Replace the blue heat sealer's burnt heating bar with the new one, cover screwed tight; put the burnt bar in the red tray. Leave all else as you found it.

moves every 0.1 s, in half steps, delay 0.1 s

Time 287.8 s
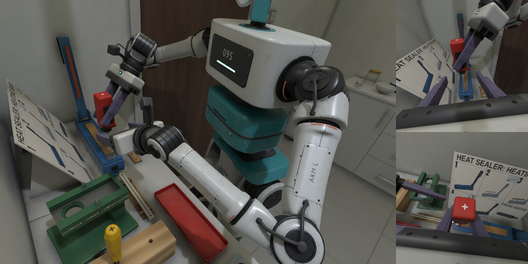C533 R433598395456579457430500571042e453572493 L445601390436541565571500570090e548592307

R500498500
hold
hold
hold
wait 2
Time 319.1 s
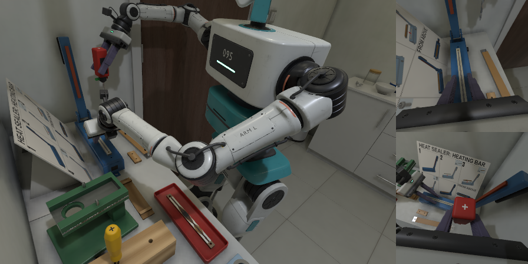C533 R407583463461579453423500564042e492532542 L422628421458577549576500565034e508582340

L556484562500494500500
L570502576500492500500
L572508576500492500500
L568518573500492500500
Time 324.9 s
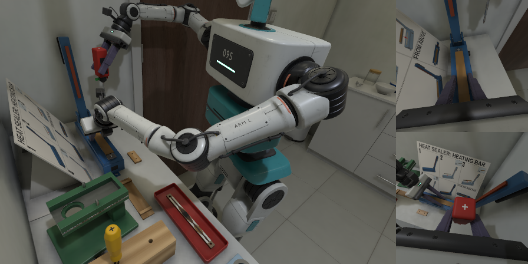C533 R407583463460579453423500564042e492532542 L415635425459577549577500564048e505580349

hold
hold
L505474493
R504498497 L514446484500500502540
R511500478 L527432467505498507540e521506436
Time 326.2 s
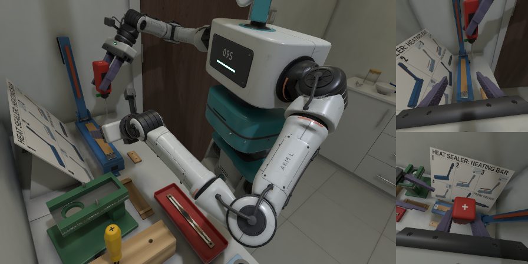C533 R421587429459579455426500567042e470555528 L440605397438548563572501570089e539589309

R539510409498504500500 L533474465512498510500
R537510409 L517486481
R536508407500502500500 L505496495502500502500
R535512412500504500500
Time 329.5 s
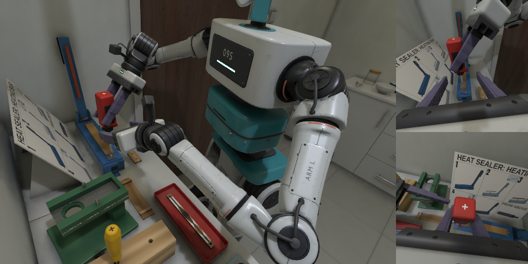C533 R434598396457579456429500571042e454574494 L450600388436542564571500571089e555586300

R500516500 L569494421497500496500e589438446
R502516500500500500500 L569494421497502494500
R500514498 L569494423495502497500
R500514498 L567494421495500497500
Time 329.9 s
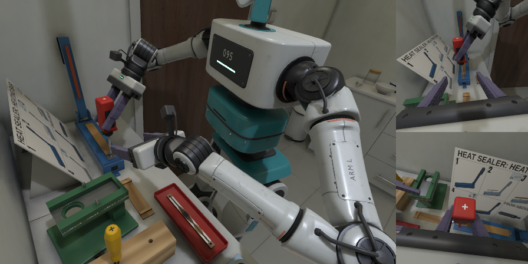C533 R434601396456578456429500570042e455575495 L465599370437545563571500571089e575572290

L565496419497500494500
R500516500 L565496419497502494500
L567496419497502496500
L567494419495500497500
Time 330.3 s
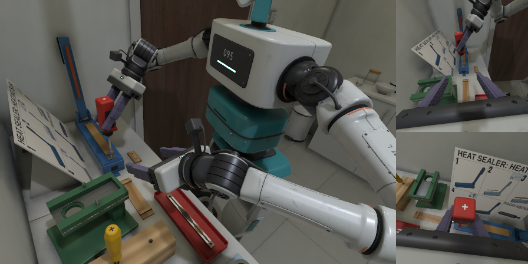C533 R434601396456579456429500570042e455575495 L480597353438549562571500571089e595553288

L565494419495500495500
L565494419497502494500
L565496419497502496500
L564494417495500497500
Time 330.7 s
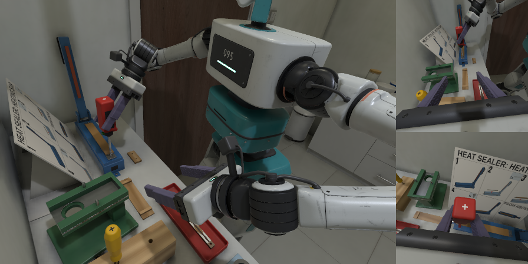C533 R434601396456578456429500570042e455575495 L495596336440553560571500570089e606530293

L567494419495500497500
L565494421497500496500
L560496428497500496500
R500514498 L546498442497502496500
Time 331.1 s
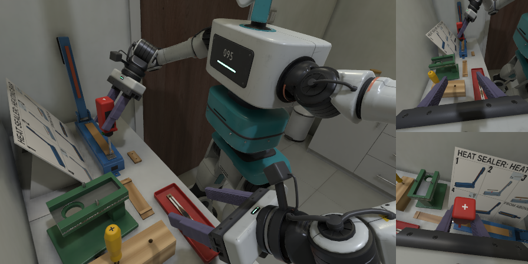C533 R434602396456578456429500570042e455575495 L509594319441555558570501571089e612520299

L532498461497502496500
L515500479
hold
hold
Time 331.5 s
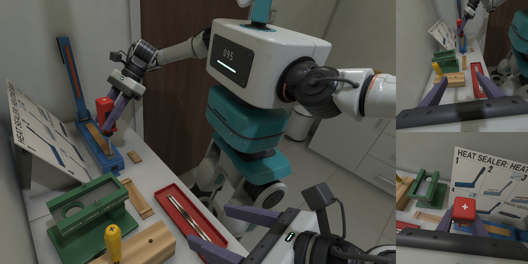C533 R434602395456579456429499570042e455576495 L515594312442557558571501570089e613518300

hold
hold
hold
L500500498
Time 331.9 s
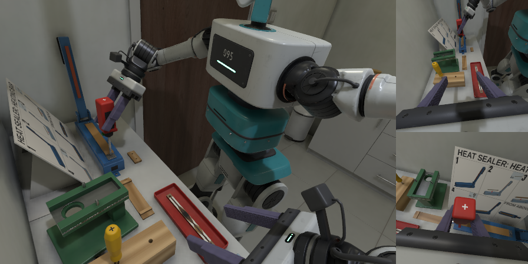C533 R434602395456579456429499570042e455576495 L515594312442557558571500570089e613518300

hold
hold
hold
hold
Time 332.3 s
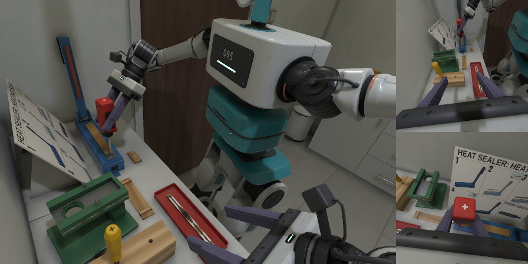C533 R434602395456579456429499570042e455576495 L516594311442557558571500570089e613518300

hold
hold
hold
hold
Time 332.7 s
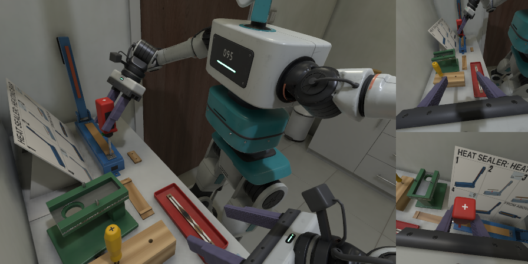C533 R434602395456579456429499570042e455576495 L515594311442557558571500570089e613518300

hold
hold
hold
hold
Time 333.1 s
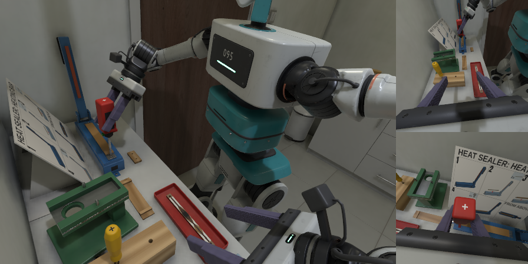C533 R434602395457579456428499570042e455576495 L515594311442557558571500570089e613518300

hold
hold
hold
hold
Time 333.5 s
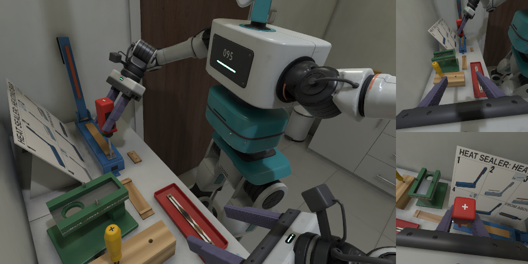C533 R434602395457579456427499569042e455575495 L515594311442557558571500570089e613518300

hold
R498504502
R498496502
R500494500500500498500
R500490500500494498500
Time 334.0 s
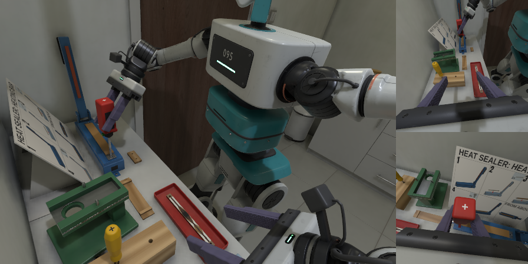C533 R434602395457579456427499569042e455575495 L515594311442557558571500570089e613518300

R502484500500490500500
R502476500500490500500
R497464507e491472507
R485454519500500500500e492470513
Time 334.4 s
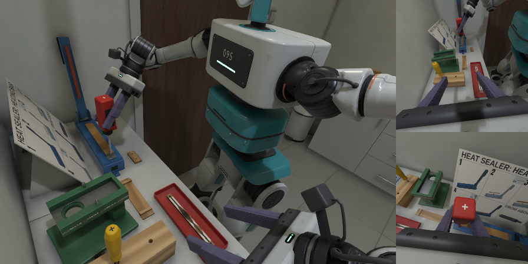C533 R433597396461579453423500564042e454572497 L515594311442557558571500570089e613518300

R464466544500506500500e506474538
R444488567500512500500
R433498581500514500500
R432500583500512502500
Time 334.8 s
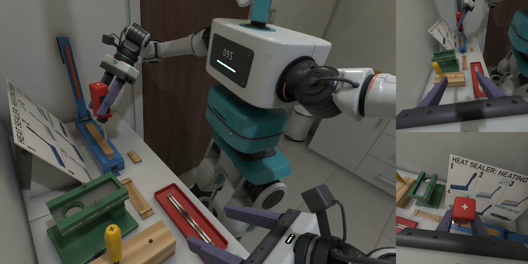C533 R424593406458579455427500569042e457567508 L515594311442557558571500570089e613518300

R431500581500512502500
R431500581500514500500
R431500581500514500500
R431500581500514502500
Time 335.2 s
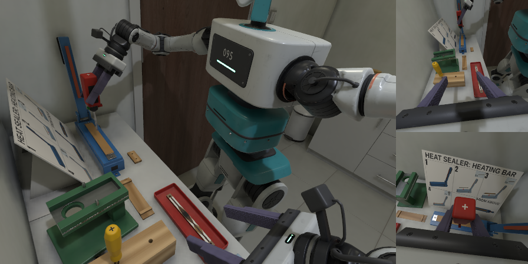C533 R409593424454579459434500575042e465561521 L515594311442557558571500570089e613518300

R433498581500514502500
R439500576502512500500
R454510558502510500500
R471520535
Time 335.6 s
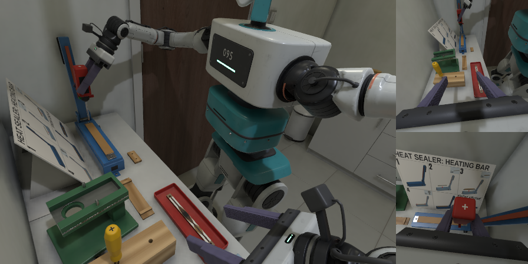C533 R395594441450579464441500581042e469557527 L515594311442557558571500570089e613518300

R488514516
R499504504
hold
hold
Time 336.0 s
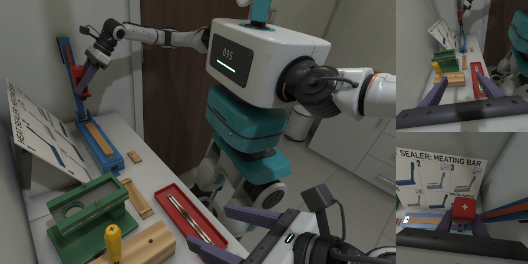C533 R393597444450579465442500582042e470557527 L515594311442557558571500570089e613518300

hold
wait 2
R502510500498502500500
R502520502
R502520502
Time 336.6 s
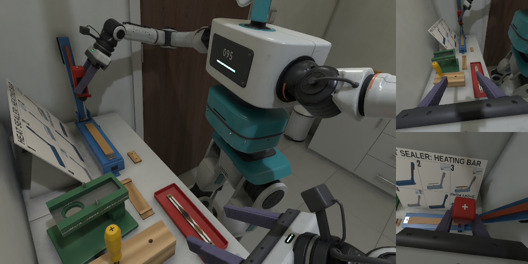C533 R393599444449579465443500582042e471558528 L515594311442557558571500570089e613518300

R500516500
R500516500
R500516500
R500516500
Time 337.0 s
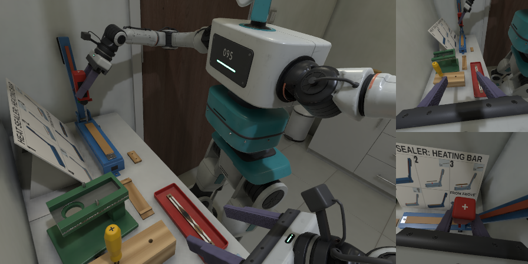C533 R393601444449579465443500582042e471558528 L516594311442557558571500570089e613518300

hold
hold
hold
R500516498
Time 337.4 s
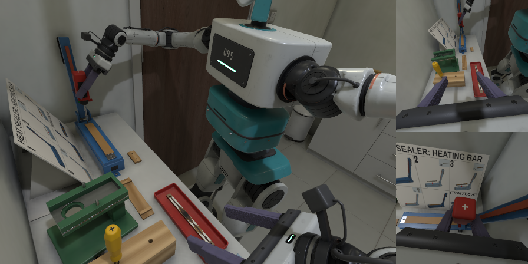C533 R393601444449579465443500582042e471558528 L516594311442557558571500570089e613518300

hold
hold
hold
hold
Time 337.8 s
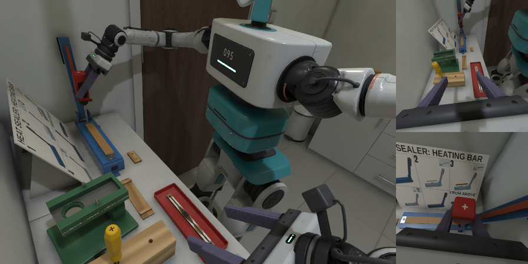C533 R393602444449579465443500582042e471558528 L516594311442557558571500570089e613518300

hold
hold
hold
hold
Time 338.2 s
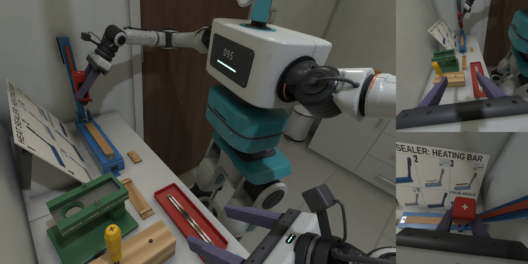C533 R393602444449579465443500582042e471558528 L516594311442557558571500570089e613518300

hold
hold
R500516500
hold
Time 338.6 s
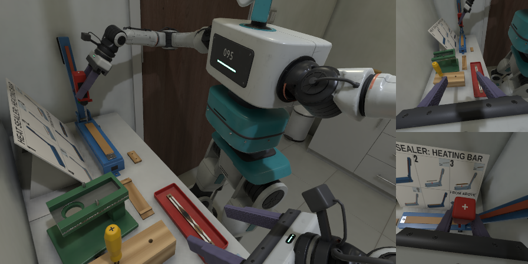C533 R393602444449579465443500582042e471558528 L516594311442557558571500570089e613518300

hold
hold
hold
hold
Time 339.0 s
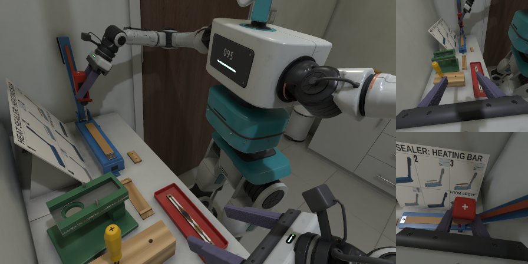C533 R393602444449579465443500582042e471558528 L516594311442557558571500570089e613518300

hold
hold
hold
hold
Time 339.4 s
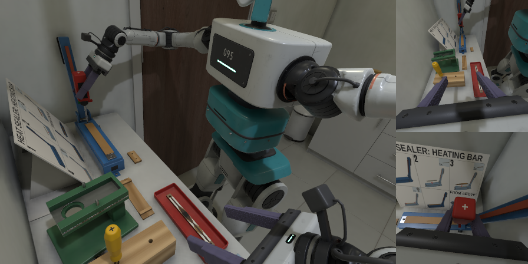C533 R393602444449579465443500582042e471558528 L516594311442557558571500570089e613518300

hold
hold
hold
hold
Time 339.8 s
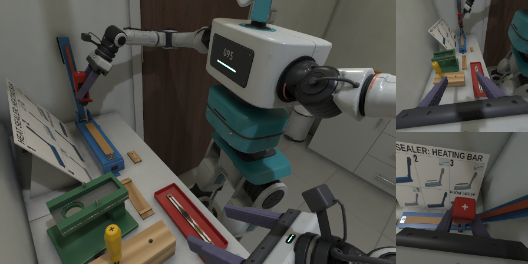C533 R393602444449579465443500582042e471558528 L516594311442557558571500570089e613518300

hold
hold
hold
hold
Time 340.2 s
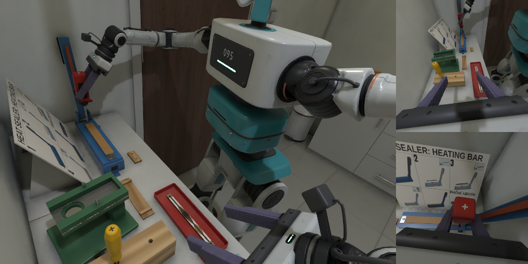C533 R393602444449579465443500582042e471558528 L516594311442557558571500570089e613518300

hold
hold
R498512500
hold
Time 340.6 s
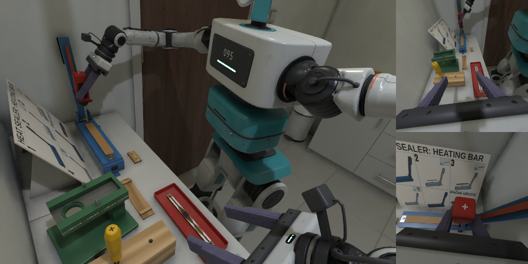C533 R393602444450579465442499581042e471558528 L516594311442557558571500570089e613518300

hold
hold
hold
hold
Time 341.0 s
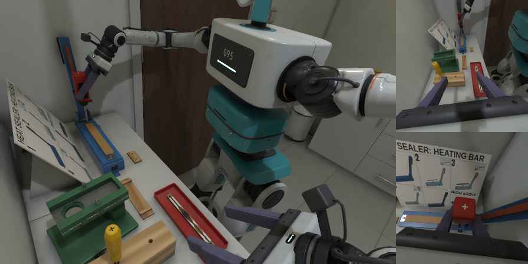C533 R393602444450579464441499581042e471558528 L516594311442557558571500570089e613518300

hold
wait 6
R500504500
R500498500498502500500
R500494500498498500500
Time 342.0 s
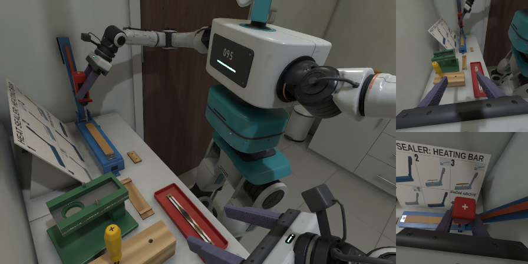C533 R393602444450579464442500581042e471558528 L515594311442557558571500570089e613518300

R500492500498492500500
R502484498498490500500
R504474497498490500500
R509462493500492500500
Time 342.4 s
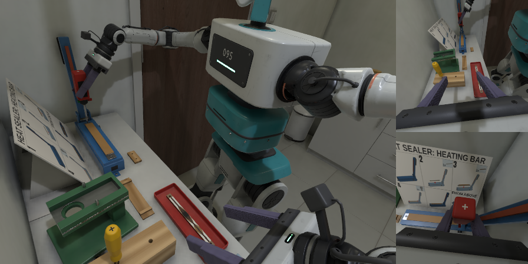C533 R393599444452578460437501577042e472557529 L515594311442557558571500570089e613518300

R518452483502492500500
R544462455502482500500
R570484429500472500500e488502490
R583498419500468500500
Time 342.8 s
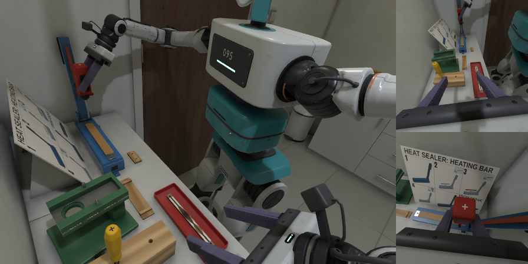C533 R402593435458579455427500568042e469557527 L515594311442557558571500570089e613518300

R585498418498468500500
R585500418498466500500
R585500418500466500500
R585500418500466500500
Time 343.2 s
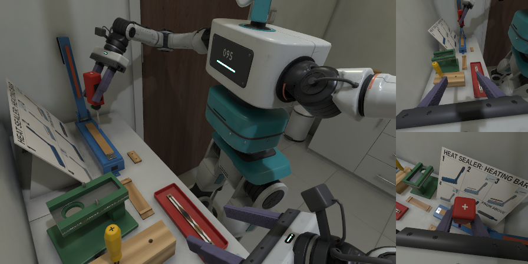C533 R421593417470578446412500548042e465561521 L515594311442557558571500570089e613518300

R585500418500466500500
R583498419500466500500
R580498417500468498500
R578498415500468498500
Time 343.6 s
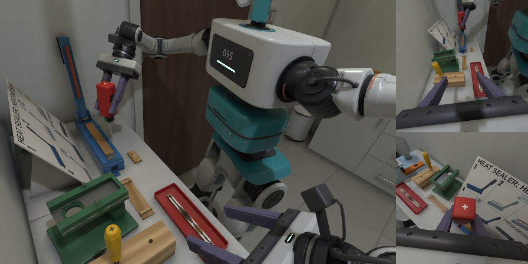C533 R439593398485579440403500525042e457567508 L515594311442557558571500570089e613518300

R576500412500466500500
R571500410498466500500e471514413
R569498409498466500500e474508409
R565498407498468500500
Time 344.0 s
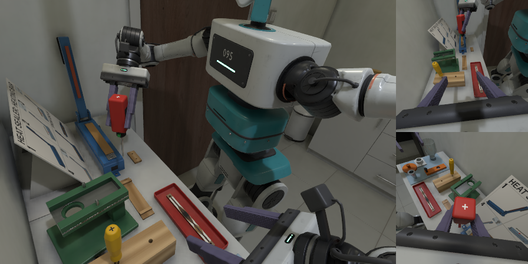C533 R455593379500579438400500499042e451571489 L515594311442557558571500570089e613518300

R560498404500468500500
R556498402500468500500
R556498402498468500500
R554498403498468500500
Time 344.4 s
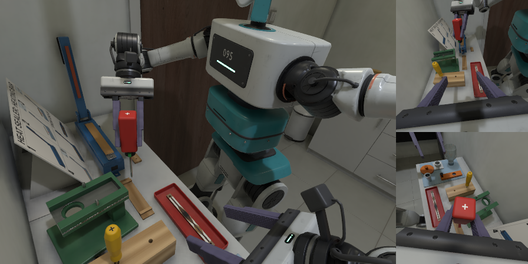C533 R469593355518579441404500471042e449571465 L515594311442557558571500570089e613518300

R554498403498468500500
R554498403498468500500
R552498403498468500500
R552498405498468500500
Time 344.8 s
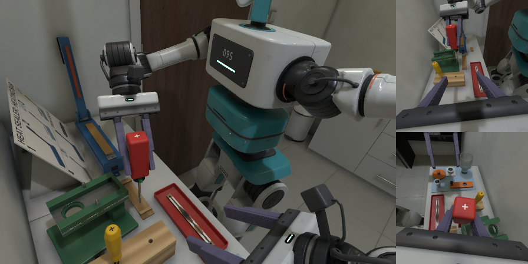C533 R480593336530579447413500451042e453568442 L515594311442557558571500570089e613518300

R549500410498472500500
R534512434498480500500
R520522460498488500500
R505516483
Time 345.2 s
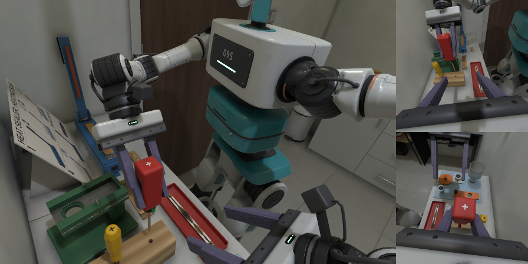C533 R488596321539579452423500436042e461564425 L515594311442557558571500570089e613518300

hold
hold
R500498500500500500500
hold
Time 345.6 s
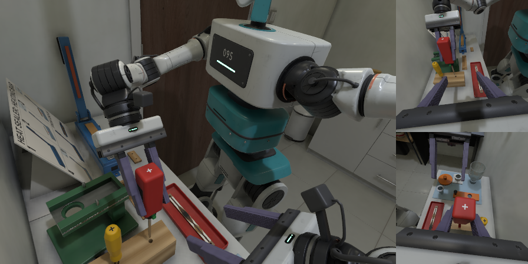C533 R488597320539579452423500436042e462565425 L515594311442557558571500570089e613518300

hold
hold
R501510504
R501522506502498500500
R501526504
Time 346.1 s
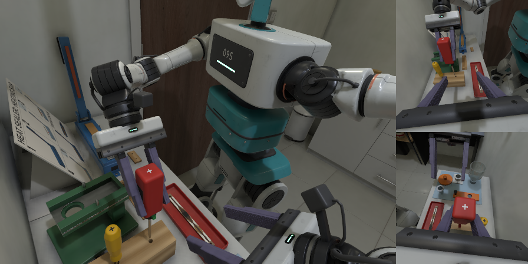C533 R488599321539579452423500436042e462566425 L515594311442557558571500570089e613518300

R500524500
R500528500
R500532500
R498540502
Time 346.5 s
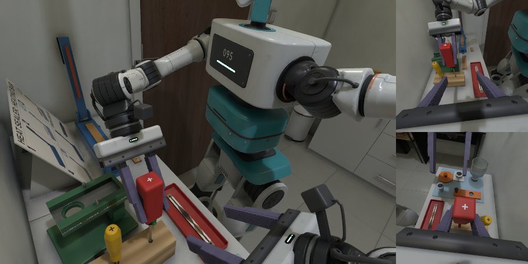C533 R488605321540579453423500436042e463569426 L515594311442557558571500570089e613518300

R498546502
R498546502
R500540500500500500533e503510504
R500524500e500502502
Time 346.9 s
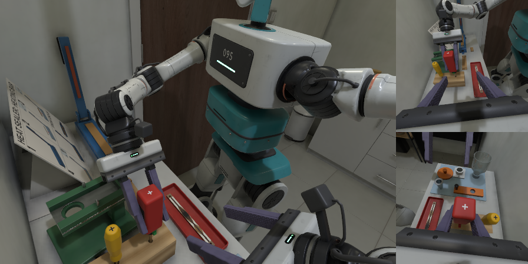C533 R488615321540579453423500436042e464574427 L515594311442557558571500570089e613518300

hold
hold
hold
hold
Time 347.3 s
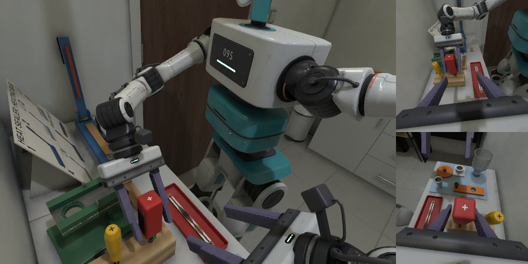C533 R488617321540578453423500436075e464574427 L515594311442557558571500570089e613518300

hold
hold
R490480512
R478460526
R468444539
